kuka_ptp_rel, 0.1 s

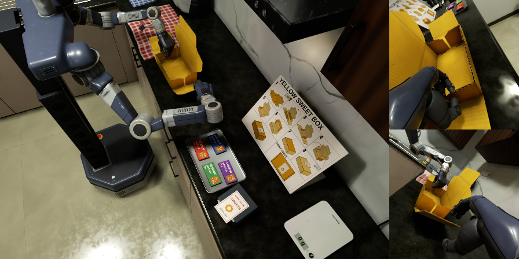R joints 59 57 -42 54 104 -105 -84, 499 -339 137, 12 50 -86, 20 84 51, 52, tips 15 13 124, 23 81 126, 6 81 125, -10 40 66, -22 40 60. L joints 36 53 -66 80 78 -78 -44, 495 79 42, -9 -4 -100, -24 97 -2, 0, tips 17 -36 106, 20 -50 107, 6 -45 63, -10 -43 55, -22 -41 51. Torso joints 598. Base. Camera 129 -1045 1067, 24 48 -84, 90 -44 0

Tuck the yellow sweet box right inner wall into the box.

R: PTP_REL {A1 -0.36, A2 -1.00, A3 0.14, A4 -1.47, A5 -0.12, A6 0.09, A7 -1.83}
R: GRIP(39.3)
R: SET_thumb({thumb_x 0.0, thumb_y 1.3, thumb_z 0.0})
R: SET_index({index_x 0.0, index_y -1.6, index_z 0.4})
R: SET_middle({middle_x 0.0, middle_y -1.0, middle_z 0.0})
